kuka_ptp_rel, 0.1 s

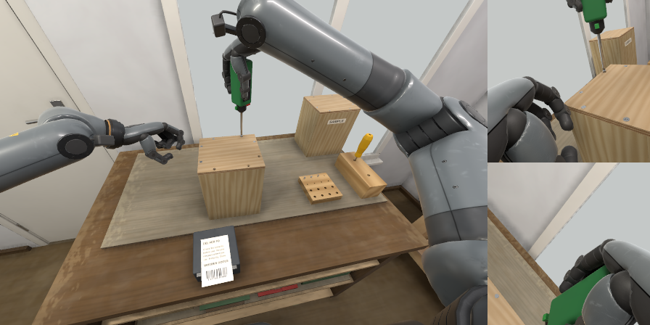R joints 83 53 -45 106 71 -90 49, 597 -56 396, 4 0 -100, 95 30 4, 35, tips 6 20 122, 25 68 124, 6 74 124, -15 76 121. L joints 48 88 -41 127 101 -35 22, 536 126 255, -2 -46 -89, -81 52 -25, 8, tips 17 -30 107, 25 -64 109, 6 -44 75, -13 -40 66. Torso joints 635. Base. Head -8 43. Camera 128 -11 576, 73 -10 -68, -14 -99 0

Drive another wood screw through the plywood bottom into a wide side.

R: PTP_REL {A1 -0.07, A2 0.04, A3 0.01, A4 0.12, A5 -0.03, A6 0.01, A7 0.06}
R: GRIP(20.1)
L: GRIP(7.8)
